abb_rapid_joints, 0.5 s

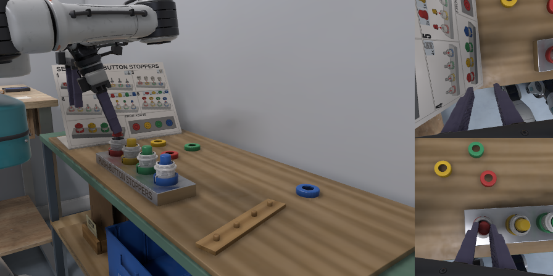R joints 95 0 -94 101 -102 94 -61, 398 53 121, 30 -9 -95, -30 -95 0, 23. L joints 95 65 -84 120 -83 98 -130, 384 281 166, 0 0 -100, -9 -100 0, 42. Torso joints 303. Base. Camera -78 -865 344, 65 72 -25, 75 -67 0
T_ROB_R: MoveAbsJ [94.7,0.0,-94.2,101.3,-102.2,93.6,-61.4], vmax, fine, tool0;
T_ROB_R: g_MoveTo 22.9;
T_ROB_L: MoveAbsJ [94.5,65.0,-84.1,119.8,-83.3,97.6,-130.1], vmax, fine, tool0;
T_ROB_L: g_MoveTo 41.6;
Set_torso [303.4];
Set_base [0.0,0.0,0.0];

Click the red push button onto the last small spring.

T_ROB_R: MoveAbsJ [92.9,-0.2,-96.3,100.8,-104.3,91.9,-61.2], vmax, fine, tool0;
T_ROB_R: g_MoveTo 12.0;
T_ROB_L: MoveAbsJ [94.5,64.9,-84.1,119.6,-83.3,97.6,-130.2], vmax, fine, tool0;
Set_base [-0.1,0.0,0.0];
